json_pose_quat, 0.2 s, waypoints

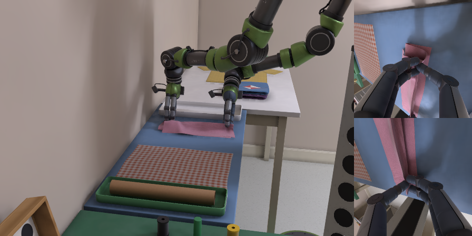R 364 136 804, -26 37 -89, 51 -73 -45, 0, tips 0 -17 143, 12 -5 144, -12 -4 144. L 529 282 814, -30 42 -86, 50 -70 -52, 0, tips 0 16 142, 12 5 144, -12 8 142. Base. Camera -571 1278 1365, 68 -64 -34, -68 -73 1
{"right": {"position": [0.364, 0.136, 0.804], "rotation": [0.221, -0.927, -0.294, 0.069], "gripper": 0.000, "thumb": [0.000, -0.017, 0.143], "index": [0.012, -0.005, 0.144], "middle": [-0.012, -0.004, 0.144]}, "left": {"position": [0.529, 0.282, 0.814], "rotation": [0.255, -0.918, -0.294, 0.082], "gripper": 0.000, "thumb": [0.000, 0.016, 0.142], "index": [0.012, 0.005, 0.144], "middle": [-0.012, 0.008, 0.142]}, "base": [0.000, 0.000, 0.000]}

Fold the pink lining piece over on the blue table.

{"right": {"position": [0.364, 0.136, 0.805], "rotation": [0.221, -0.927, -0.294, 0.070], "gripper": 0.002, "thumb": [0.000, -0.015, 0.144], "index": [0.012, 0.011, 0.146], "middle": [-0.012, 0.011, 0.146]}, "left": {"position": [0.531, 0.280, 0.813], "gripper": 0.002, "thumb": [0.000, 0.016, 0.144], "index": [0.012, -0.010, 0.146], "middle": [-0.012, -0.009, 0.145]}}
